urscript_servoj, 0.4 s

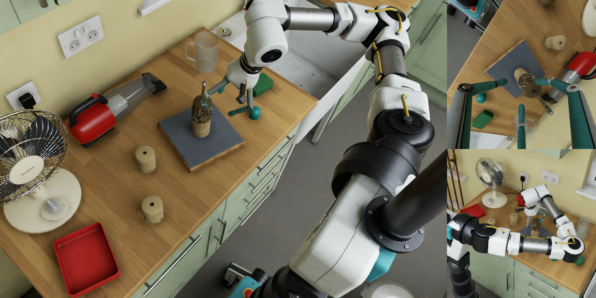R joints 79 68 -70 125 -104 88 -129, 459 -236 211, 34 3 -94, 94 8 35, 72, tips 0 -43 200, 36 21 200, -36 21 199. Torso joints 481. Camera 83 339 995, 28 -48 -83, -78 -61 9
servoj([1.3810, 1.1954, -1.2193, 2.1897, -1.8068, 1.5328, -2.2572])
rq_move(151)
set_thumb([0.000, -0.043, 0.200])
set_index([0.036, 0.021, 0.200])
set_middle([-0.036, 0.021, 0.199])
set_torso([0.481])

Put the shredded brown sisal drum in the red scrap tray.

servoj([1.3795, 1.1047, -1.2221, 2.0312, -1.8394, 1.5230, -2.3277])
rq_move(150)
set_index([0.037, 0.022, 0.200])
